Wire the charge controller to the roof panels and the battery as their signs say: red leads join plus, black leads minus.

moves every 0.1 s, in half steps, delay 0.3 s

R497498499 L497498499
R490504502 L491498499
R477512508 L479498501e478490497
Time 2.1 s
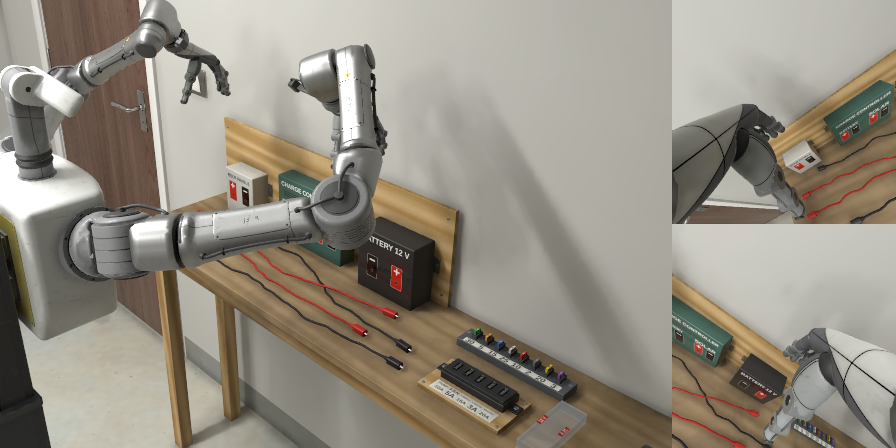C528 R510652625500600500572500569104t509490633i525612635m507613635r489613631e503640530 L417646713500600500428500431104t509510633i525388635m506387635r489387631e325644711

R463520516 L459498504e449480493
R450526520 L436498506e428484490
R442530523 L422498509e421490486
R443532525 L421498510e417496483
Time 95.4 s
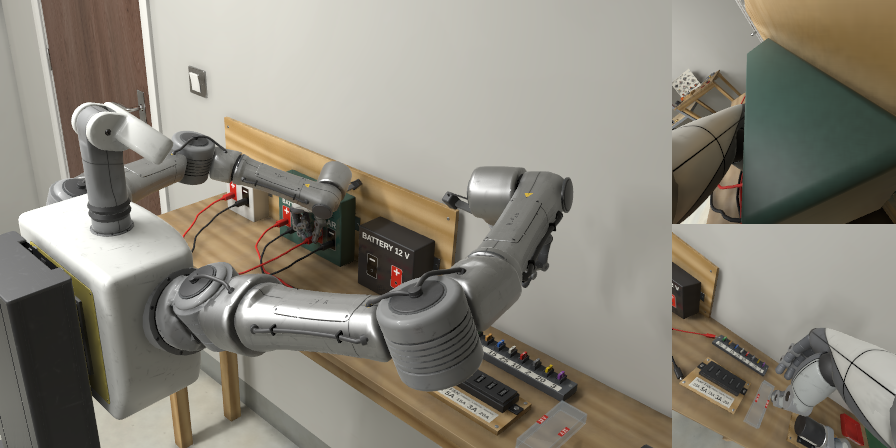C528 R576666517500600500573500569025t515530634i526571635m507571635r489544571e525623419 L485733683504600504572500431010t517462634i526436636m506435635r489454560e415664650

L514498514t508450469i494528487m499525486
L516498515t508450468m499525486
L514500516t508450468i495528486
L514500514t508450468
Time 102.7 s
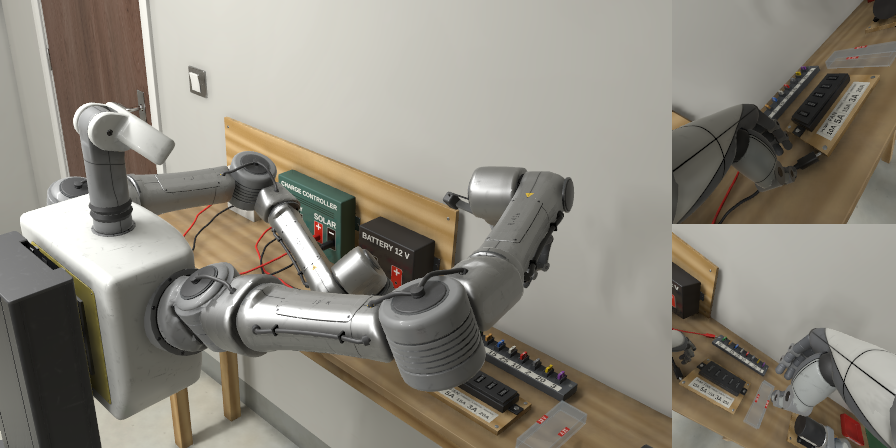C528 R576666517500600500573500569025t515530634i526571635m507571635r489544571e526623419 L541738566505600496405504468025t515470634i526429635m506428635r489456571e452666621

L500524487
L499516492t500499500i500502500m500502500e510508486
L498508494t501496500i500504500m500504500e505502492
Li500505500m500504500
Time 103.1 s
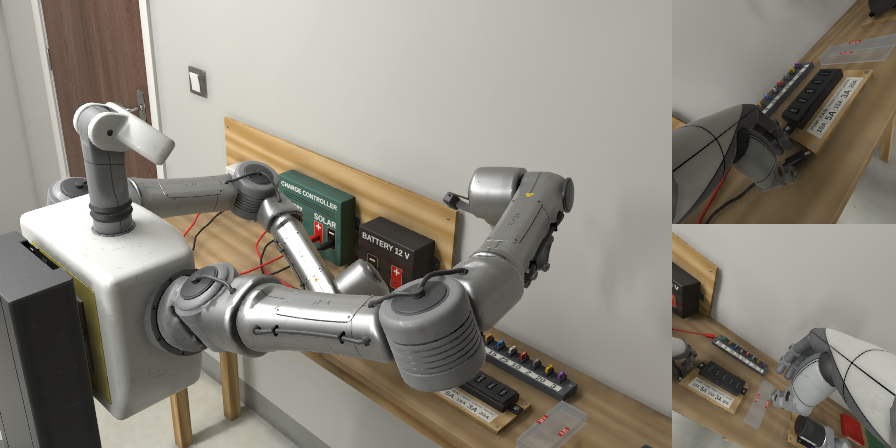C528 R576666517500600500573500569025t515530634i526571635m507571635r489544571e526623419 L542744562505600496405504468025t515470634i526429635m506428635r489456571e454671618

Lt501496500i500505500m500504500
L498498501t500497500i500505500m500504500
Lt500497500i500505500m500504500
Lt500501500i500501500m500504500
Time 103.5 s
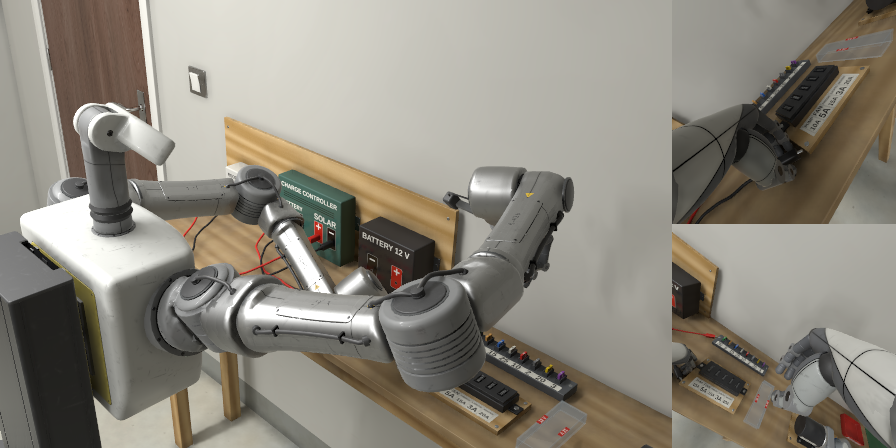C528 R576666517500600500573500569025t515530634i526571635m507571635r489544571e526623420 L542746561505600496405504468019t516467634i526432635m506432635r489456571e455672617

Lt500493498i499503499m500502499r500500499
Lt502482494i498508497m500506497r500500497
Lt503473489i498513495m500511494
Lt503474489r500500497
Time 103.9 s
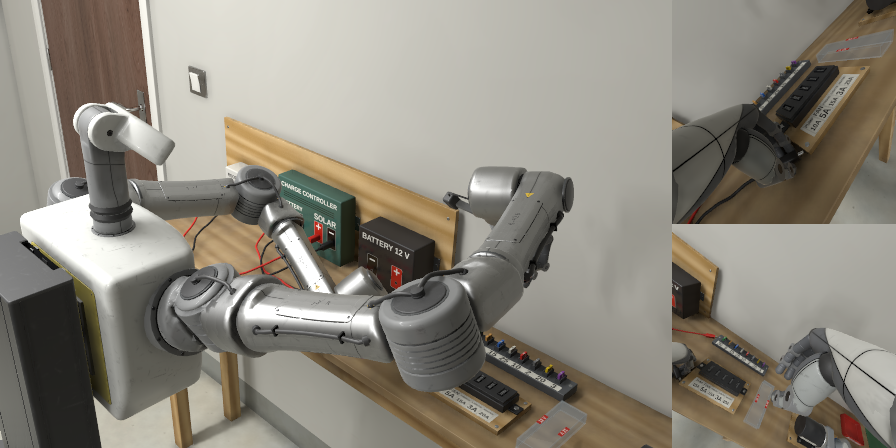C528 R576666517500600500573500569025t515530634i526571635m507571635r489544571e526623420 L543746561505600496405504468014t516466634i526436636m506435635r489456571e455672617

Lt502475490i498515494m499512494r500500497
Lt502475490r500500497
L496494501t502475490r500500497
L496480501t502475490i496514495r500499497
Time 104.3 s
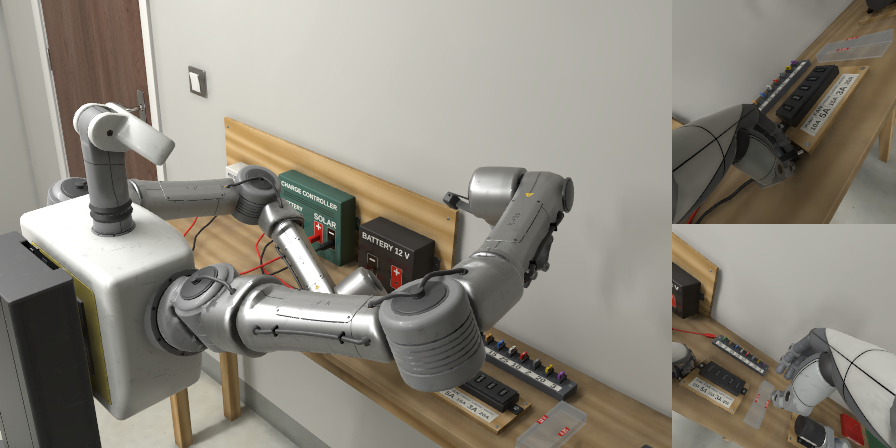C528 R576666517500600500573500569025t515530634i526571635m507571635r489544571e526623420 L543746561505600496405504468010t516462633i526437635m507436635r489456568e455672617

L495464504498496501500t502475490r500499497
L488454515498488501500t502475490r500499497
L481452530500480500500t502475490
L475462543500472500500t502475490r500499498e493476515
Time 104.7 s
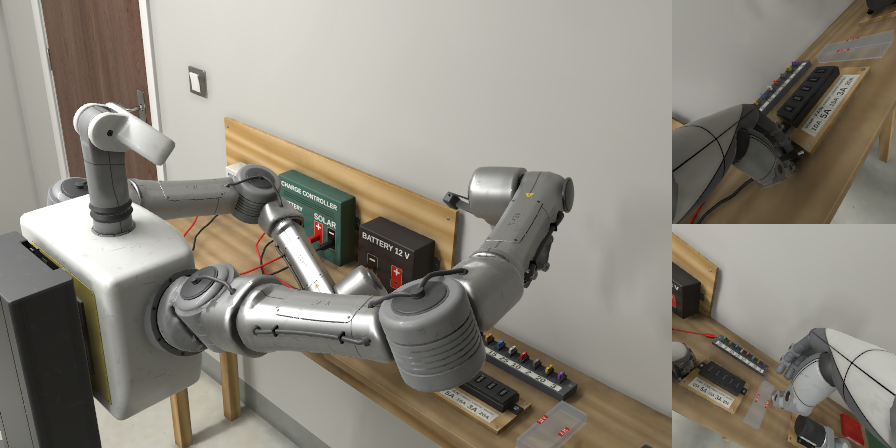C528 R576666517500600500573500569025t515530634i526571635m507571635r489544571e526623420 L543745561505600496405504468010t516463633i526437635m507436635r489456564e455671617

L471472549501466502500t502475490e489482517
L470478551501464502500t502475490r500499499e490488514
L472480551501462502500t502475490e491492512
L470482551501462502500t502475490e491492512
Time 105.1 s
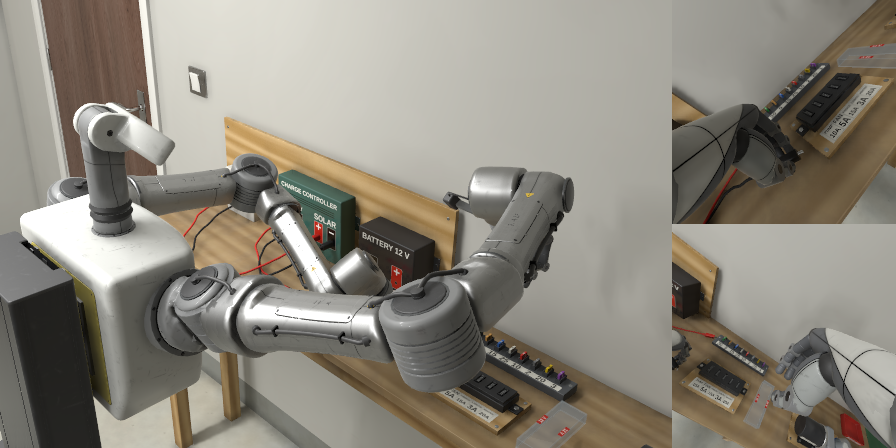C528 R576666517500600500573500569025t515530634i526571635m507571635r489544571e526623420 L539736567506600496411503455010t516463633i525437636m507436635r489455561e453666621

L470484551500462500500t502475490e487494516
L470482553500462500500t502475490
L470484553499464503500t502475490
L470488553499464503500t502475490
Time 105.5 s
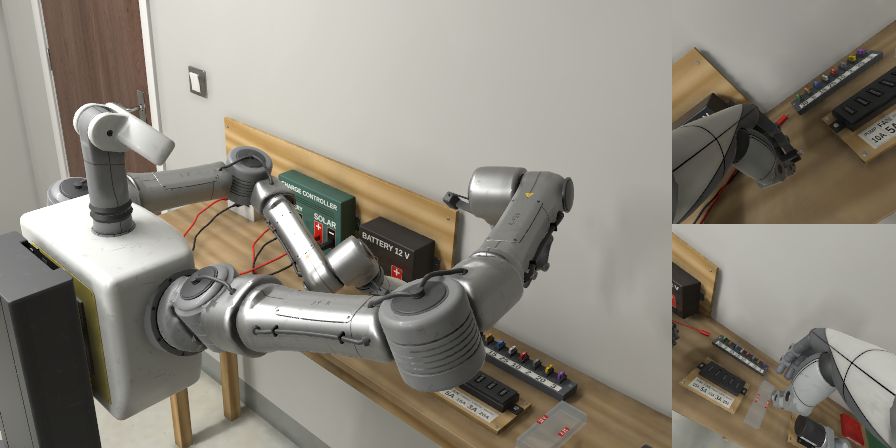C528 R576666517500600500573500569025t515530634i526571635m507571635r489544571e526623420 L534732578506600498427503432010t516463633i525437636m507436635r489454560e450664625

L472488551501462502500t502475490
L470490551501462502500t502475490e491496510
L470492551501464502500t502475490
L470494551501464502500t502475490i498515494
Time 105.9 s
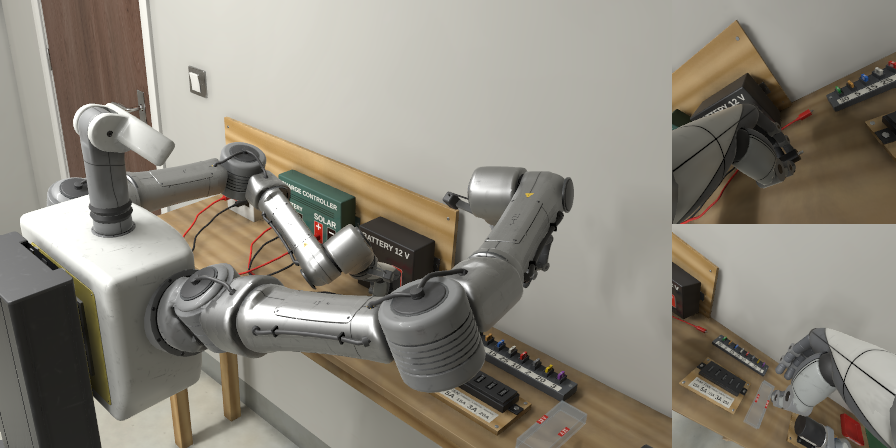C528 R576666517500600500573500569025t515530634i526571635m507571635r489544571e526623420 L528729590506600498448501415010t516463633i525437636m507436635r489454560e446663629

L470496551501462502500t502475490
L472498551501462502500t502475490e490502508
L472500553500464500500t501475490i497514494e496484506
L470500553500464500500t501475490e493474509
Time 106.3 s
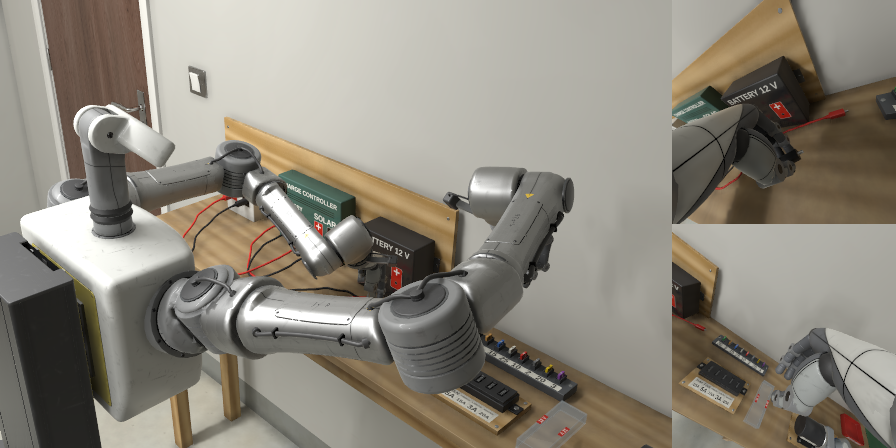C528 R576666517500600500573500569025t515530634i526571635m507571635r489544571e526624420 L521727602506600500477501403010t516463633i525437636m507436635r489454560e442664633

Re504502505 L470502551501462502500t501475490e494480506
L470502551499462503500t501475490e498476505
L472502553498464501500t501475490e494480506
L472504551500464500500t501475490e494492506
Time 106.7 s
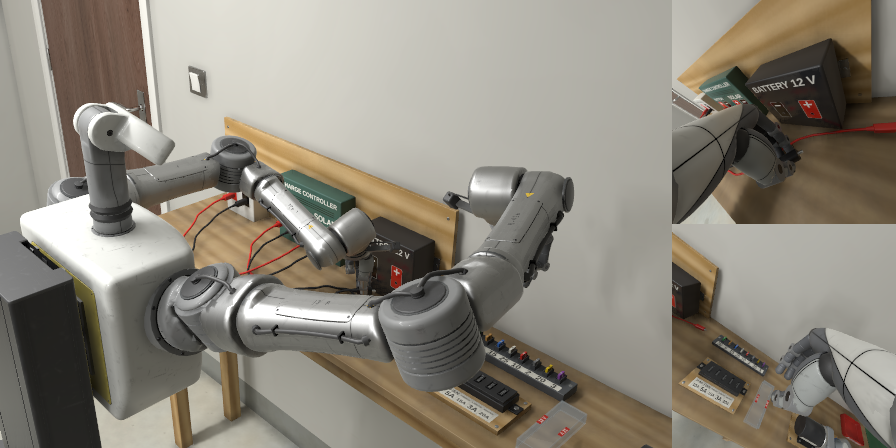C528 R576666517500600500573500569025t515530634i526571635m507571635r489544571e526624419 L516727612506600501501500400010t516463633i525437635m507436635r489454560e441660635

L473502548501466502500t501475490e495486504
L475502541501472502500t501475490e500482500
L481500530501478502500t501475490e498488501
L487500522500484500500t501475490
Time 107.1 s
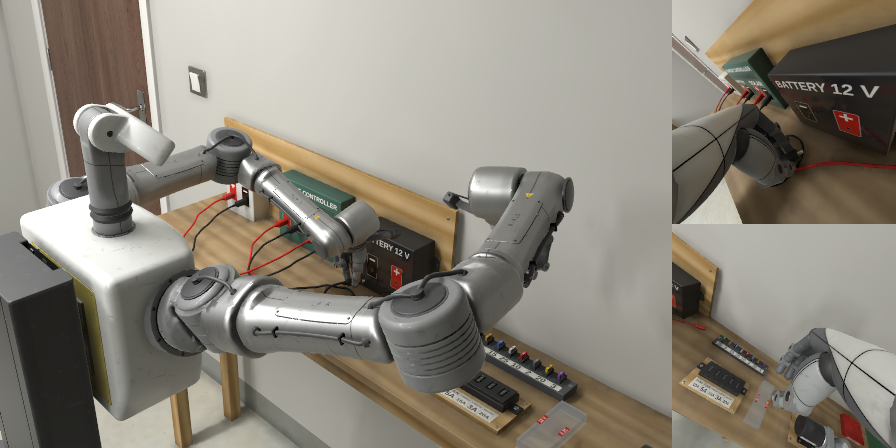C528 R576666517500600500573500569025t515530634i526571635m507571635r489544571e526623419 L511729624505600501529500404010t516463633i525437635m507436635r489454560e438657637

L490500512500490500500t501475490
L494496506t501475490
Lt501475490
Lt501475490
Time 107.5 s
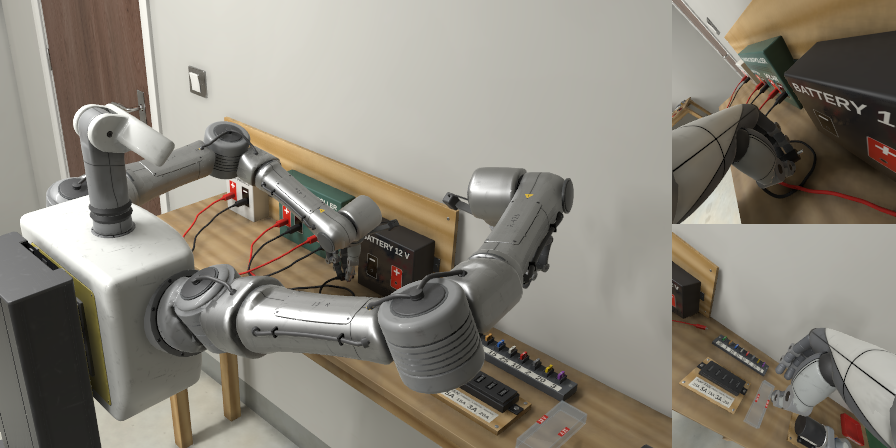C528 R576666517500600500573500569025t515530634i526571635m507571635r489544571e525624419 L507730631504600502545500411010t516463633i525437635m507436635r489454560e437654637

Lt501475491
Lt501475491
Lt500475490
Lt500475490
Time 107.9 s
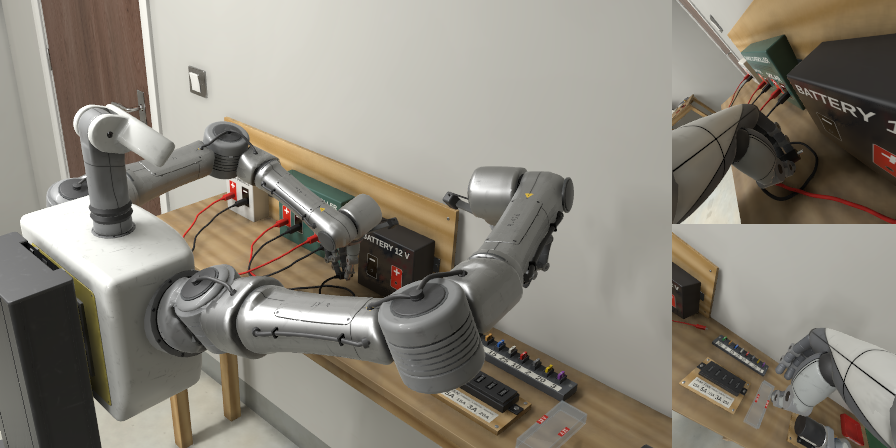C528 R576666517500600500573500569025t515530634i526571635m507571635r489544571e526624419 L507729632504600502547500412010t516463633i525437635m507436635r489454560e437654638

Lt500475490
L498498501500498500500t500475490
L503500503500494500500t500475490e515496488
L511504507500488500500t500475490e521490482
L521506510500480500500t500475490e532492471
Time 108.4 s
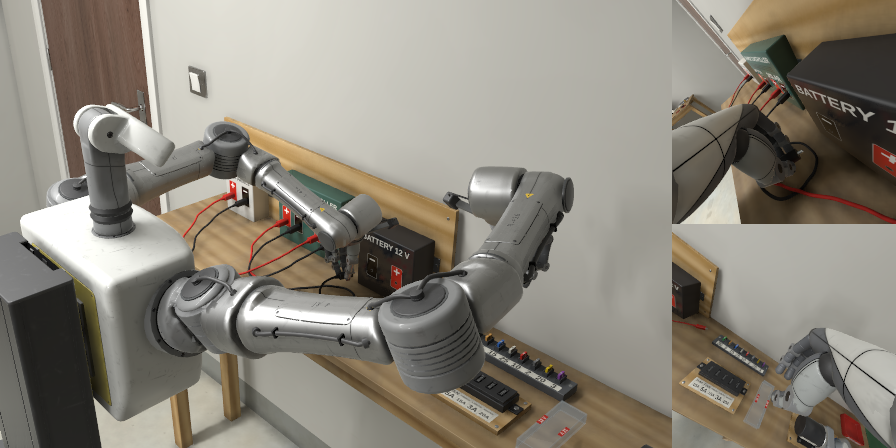C528 R576666517500600500573500569025t515530634i526571635m507571635r489544571e526624419 L507729632504600502547500412010t516463634i525437635m507436635r489454560e437654638

L524510513502474499500t500475490
L526508512501474497500t500475490
L521508511501478497500t500475490
L517504513501484497500t500475490e526508473
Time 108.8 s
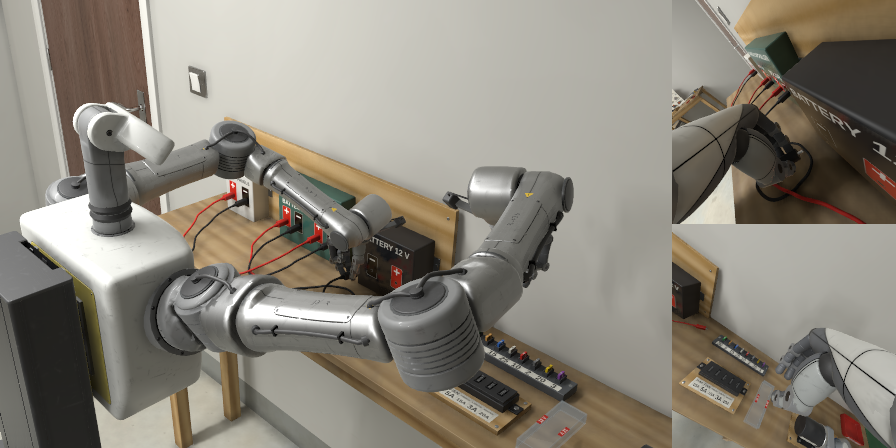C528 R576666517500600500573500569025t515530634i526571635m507571635r489544571e526623419 L510731633503600502557500418010t516463634i525437635m507436634r489454560e441653634

L513502512502490499500t500475490e524500472
L510500511502494499500t500475490m499511495e525494474
L510500511t500475490
L511496513499498498500t499475490
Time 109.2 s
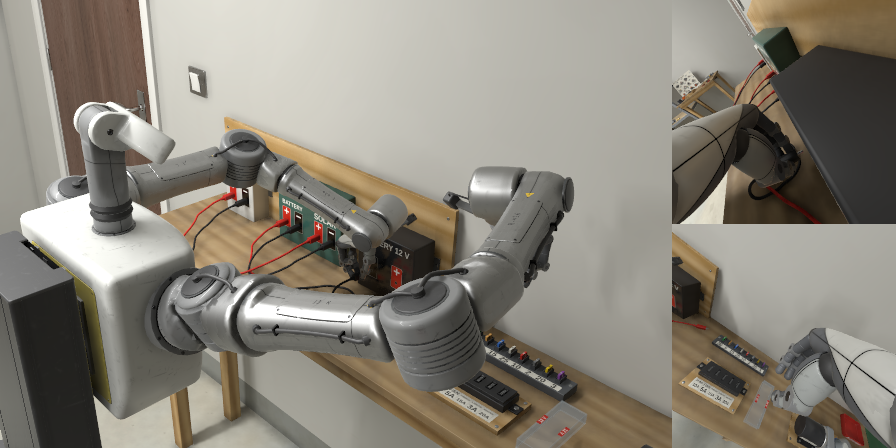C528 R576666517500600500573500569025t515530634i526571635m507571635r489544571e526623419 L515732636504600504568500427010t516463634i525437635m507436634r489454560e447656629

L510498511t499475490
L508498510t499475490
L505498507t499475490
L502498506t499475490
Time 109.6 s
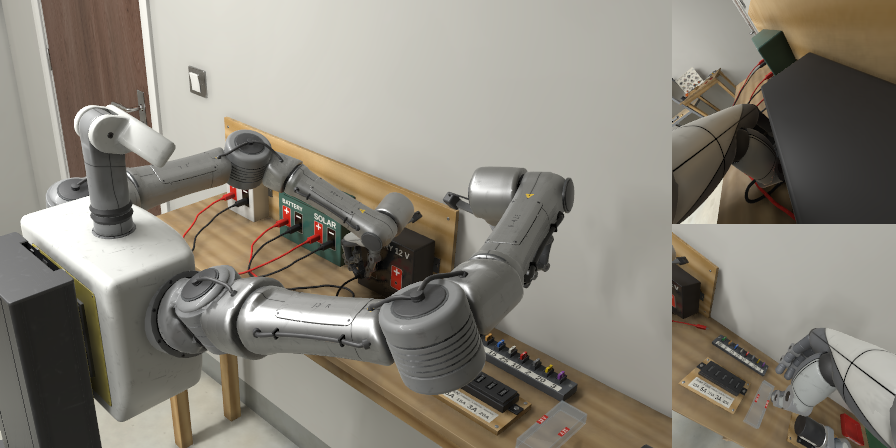C528 R576666517500600500573500569025t515530634i526571635m507571635r489544571e526624419 L518733639504600503570500429010t516463634i525437635m506436634r489454560e450655625

Lt499475490i499515494
Lt499475490
Lt499475490
L504498505t501465484i496519492m500515493r500500501
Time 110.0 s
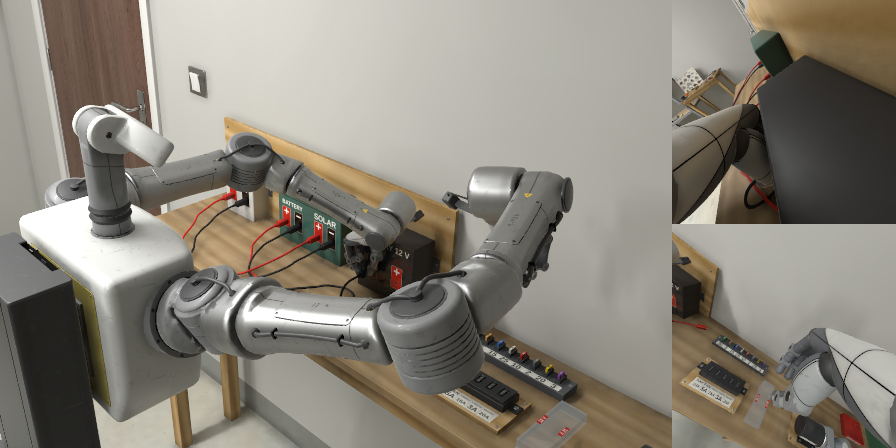C528 R576666517500600500573500569025t515530634i526571635m507571635r489544571e526624419 L519733639504600503570500429010t516463634i525436635m506436634r489454560e451656624

L510498511t504454472i494525487m499522488
L514498516t504453472i494526487
L518498519t507452470i494527487m498524487
L518498519t507452470r500500499
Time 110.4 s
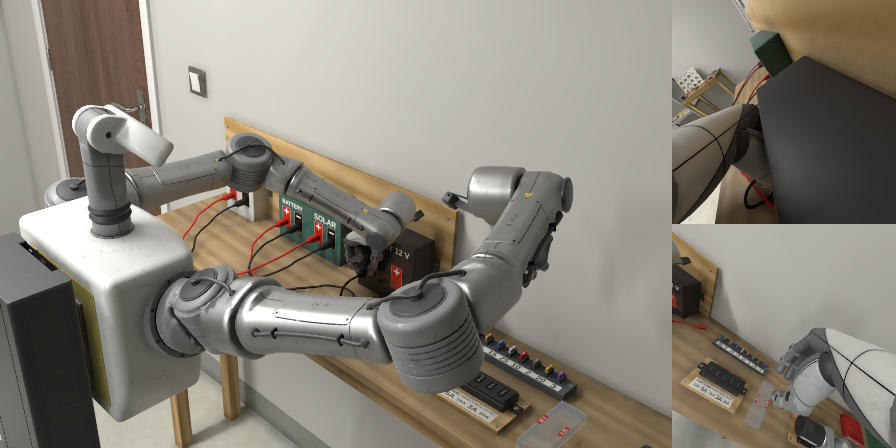C528 R576666517500600500573500569025t515530634i526571635m507571635r489544571e526624420 L520733640504600503570500429010t516463634i526437635m507437634r489454560e451656624

L518498519t507452470
L512500515t507452470
L501498504502500499500t507452470m499524486
L496498499t507452470
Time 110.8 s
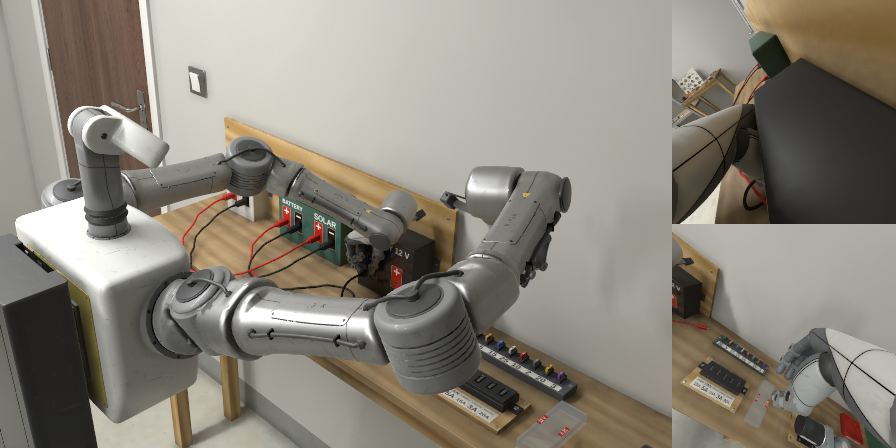C528 R575665517500600500573500569025t515530634i526571635m507571635r489544571e526624420 L520733641503600503570500429009t517462633i526437635m506437634r489454560e452658622

L495498498t507452470
Lt507452470
Lt507452470
Lt507452470
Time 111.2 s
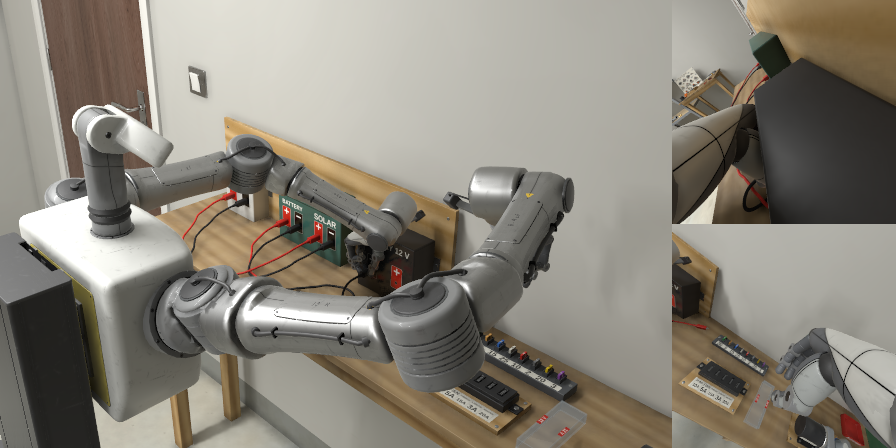C528 R577666518500600500573500569025t515530634i526571635m507571635r489544571e526624420 L520733640504600504570500429009t517462633i526437635m506437634r489454560e452657623

Lt507452470
Lt507452470
L498496501t507452470
L505496507t507452470
L507496508t507452470
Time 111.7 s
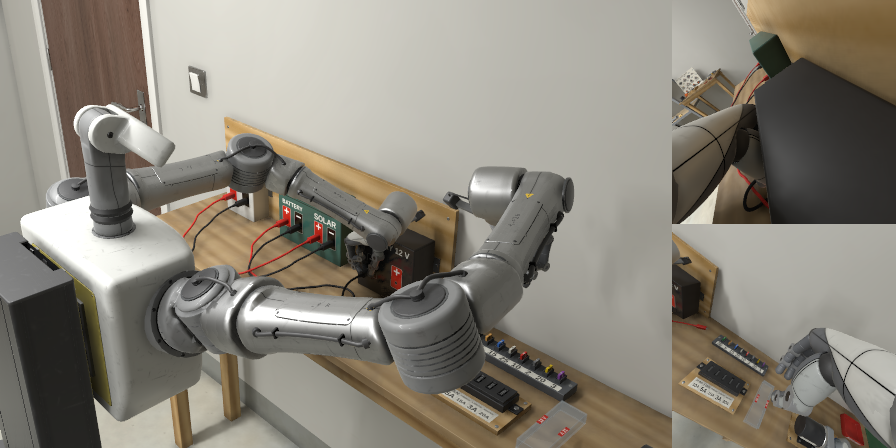C528 R576666517500600500573500569025t515530634i526571635m507571635r489544571e526624419 L520733640504600504570500429009t517462633i526437636m506437635r489454560e451656624

L502496506t507452470i494528486
L499498503t504468485i496517493m499515492
L498498501t501494498i500503499m500503499
L496496499t500501500i501500500m501500500
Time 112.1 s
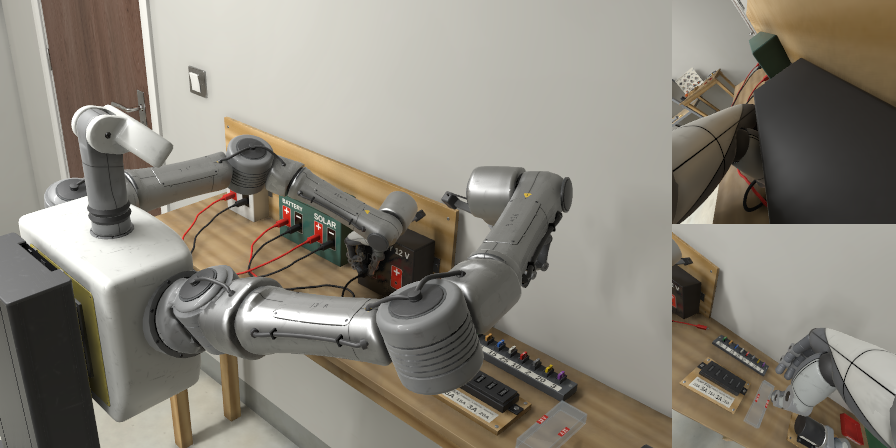C528 R576665517500600500573500569025t515530634i526571635m507571635r489544571e526624419 L520733640504600504570500429009t517462633i526437636m506437635r489454560e452657623

Li501500500m501500500
L497498499i500499500m500499500
Lt500500499
Lt500503499i500496499m500496499
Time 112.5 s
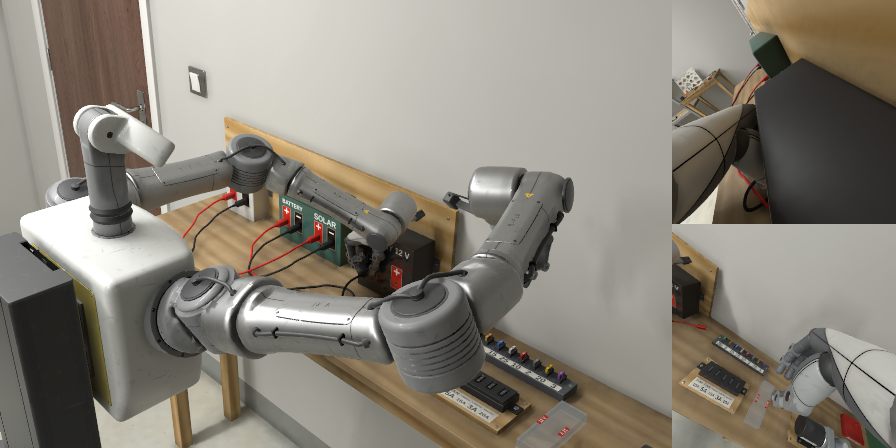C528 R576666517500600500573500569025t515530634i526571635m507571635r489544571e526624420 L520733641504600504570500429013t516464634i527435636m507435635r489454560e451656624

Lt499507500i499493499m500492499r500502504
L496492499t499507501i499493499m500493500r500503507e505490492
L492476495t499506501i499497500m500498501r500503507e499480498
L492462484500504500500i500501501r500501506
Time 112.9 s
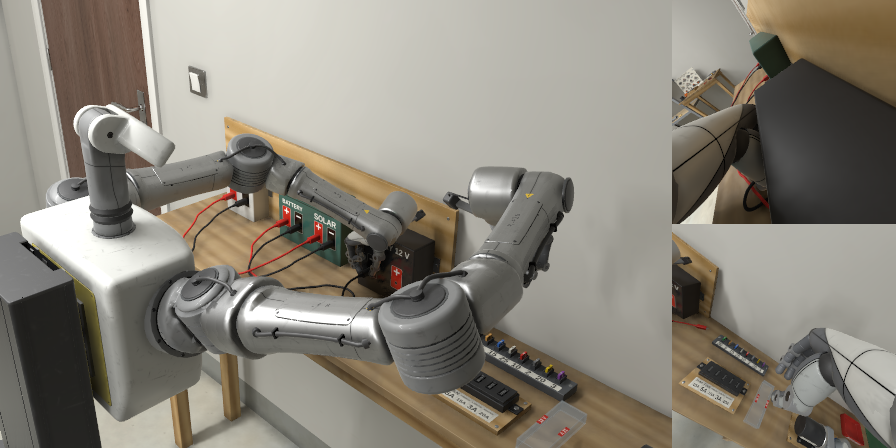C528 R576666517500600500573500569025t515530634i526571635m507571635r489544571e526624419 L520733640504600504570500429018t516466633i526432635m506432635r489454560e451656624

L495460468500514500500t500500501r500500504
L502466452500524500500t500498500i500501500r500499503
L510480441501532502500t500497500
L517490436501536502500r500500501
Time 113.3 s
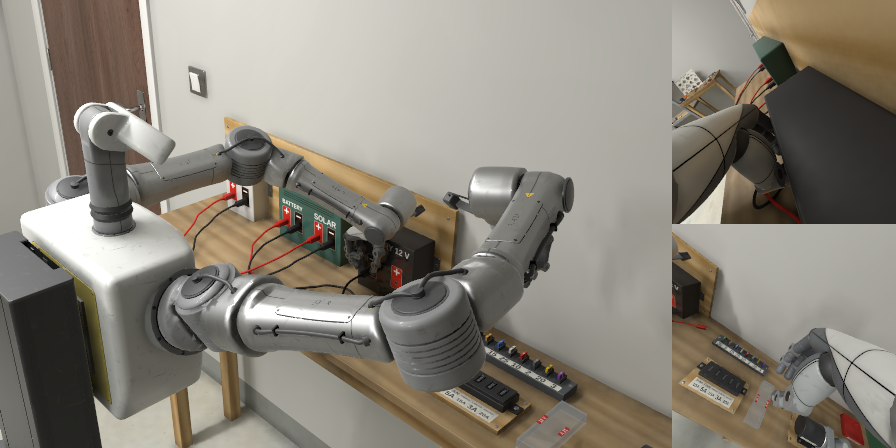C528 R576666517500600500573500569025t515530634i526571635m507571635r489544571e526623419 L520728638504600504568500427029t515473634i526428636m506428635r489457569e450652624

L519494436500536500500
L520496437500536500500
L524496442500538500500e519492476
L530498449500538500500e520494473
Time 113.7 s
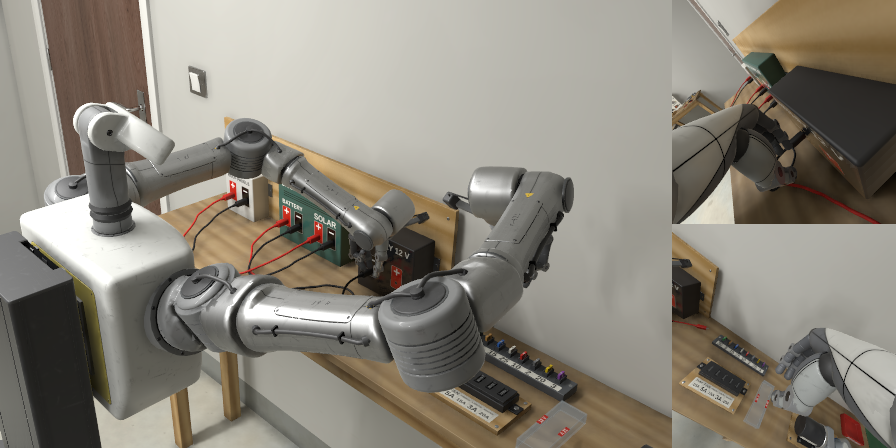C528 R576666517500600500573500569025t515530634i526571635m507571635r489544571e525623419 L523724625504600504549501413026t515470634i525428635m506428635r489457571e451648624

L536498453500538500500e520500473
L542498457502536499500e518506474
L548502461502536499500e519510472
L552504466500538500500e519512472
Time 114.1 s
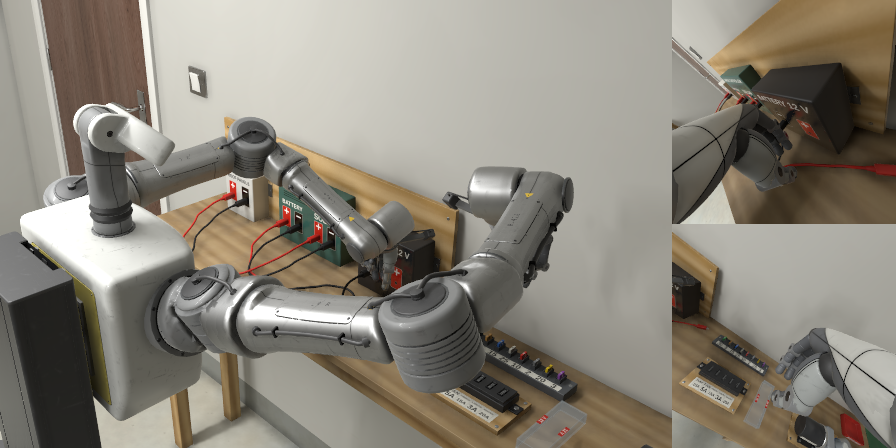C528 R576666517500600500573500569025t515530634i526571635m507571635r489544571e526624419 L529724613505600503523502403026t515470634i525428635m506428635r489457571e454646620

L556508471499538498500e521516471
L556514479501536497500e521524471
L558526490501532497500e524530466
L556538501499524498500e520542467
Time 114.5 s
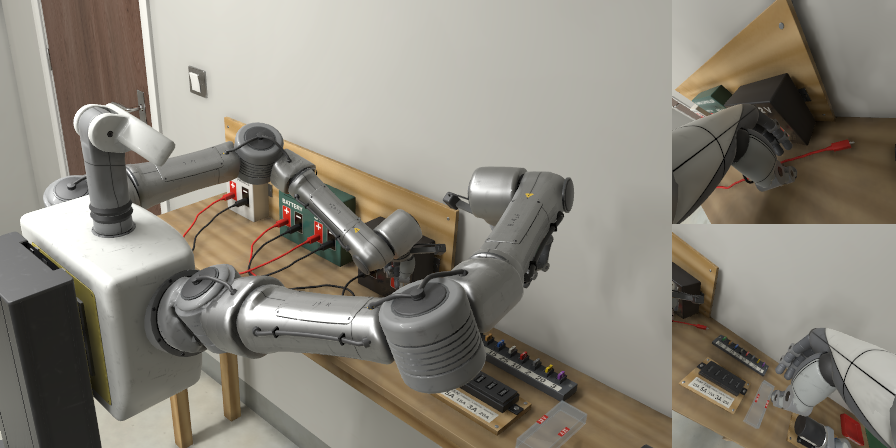C528 R576666517500600500573500569025t515530634i526571635m507571635r489544571e526624419 L540724605505600502495503400026t515470634i525428635m506428635r489457571e458647614

L547544513499516498500
L532542518
L517530517501502497500
L507518512
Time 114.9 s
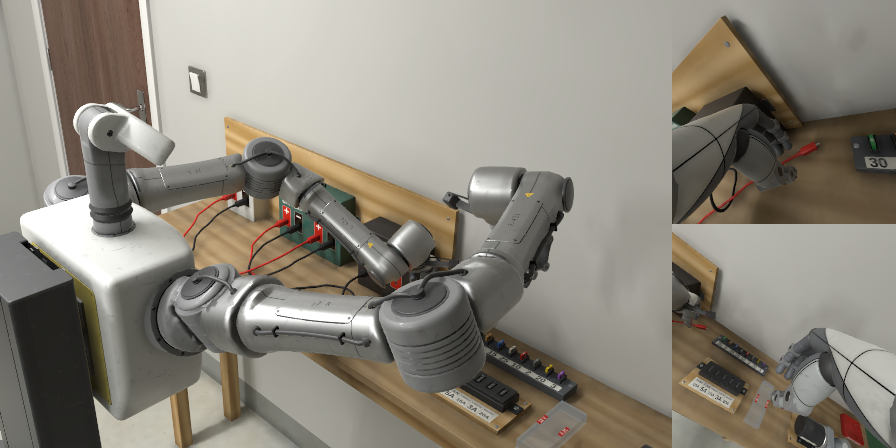C528 R576666517500600500573500569025t515530634i526571635m507571635r489544571e526623419 L553731603505600502474503403026t515470634i525428635m506428635r489457571e462652607

L500506506
hold
hold
L503510509499500498500
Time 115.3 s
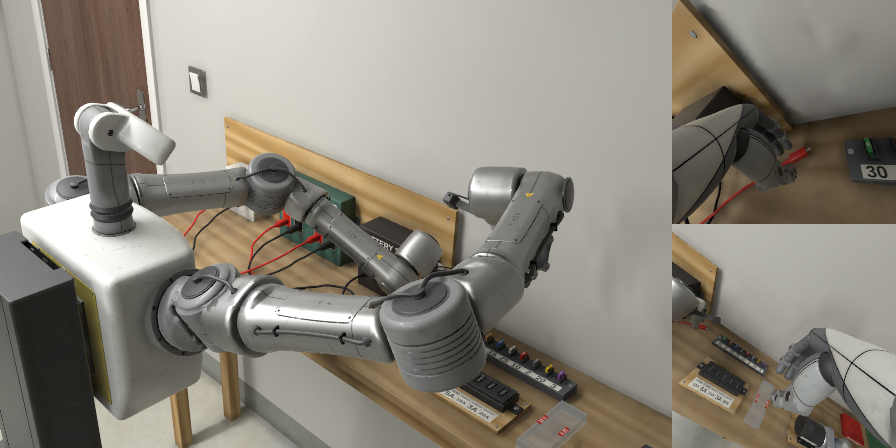C528 R576666517500600500573500569025t515530634i526571635m507571635r489544571e526623419 L558737606505600502472503404026t515470634i525428635m506428635r489457571e464659603

L510520516
L510528516
L509530512
L503528508
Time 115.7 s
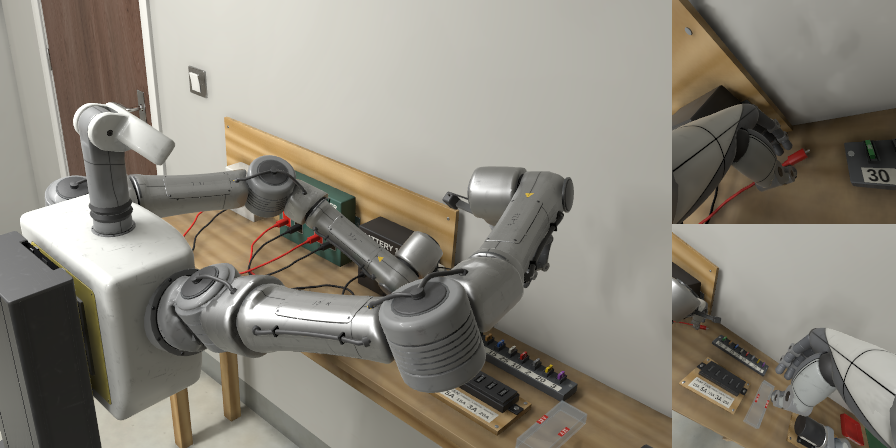C528 R576666517500600500573500569025t515530634i526571635m507571635r489544571e526623419 L559739607506600502472503404026t515470634i525428635m506428635r489457571e464661603

L500520506t500498500i500501500m500502500
L497510503t501495500i500505500m500505500
Lm500505500
L496500501t501495500i500505500m500505500
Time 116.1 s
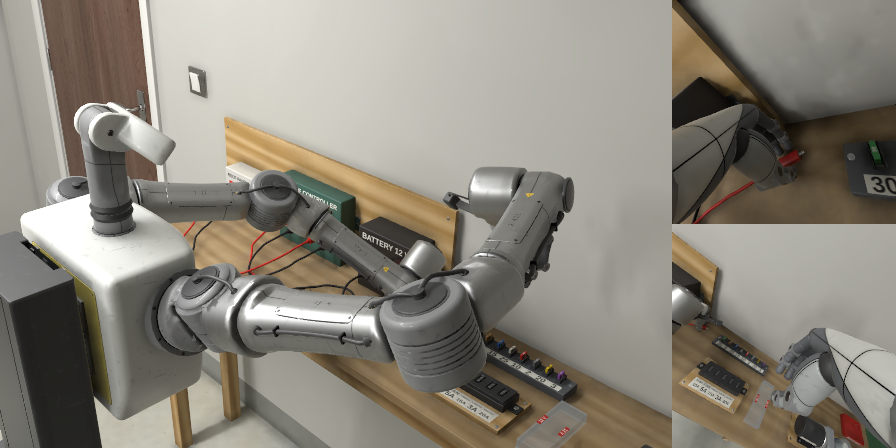C528 R576666517500600500573500569025t515530634i526571635m507571635r489544571e526623419 L561745609506600502472503404025t515470634i525428635m506428635r489457571e465667599

L496500501t501496500i500505500m500505500
Lt501495500i500505500m500505500
Lt500500499i500505500m500500499
Lt501489496i499504498m500505497r500500499
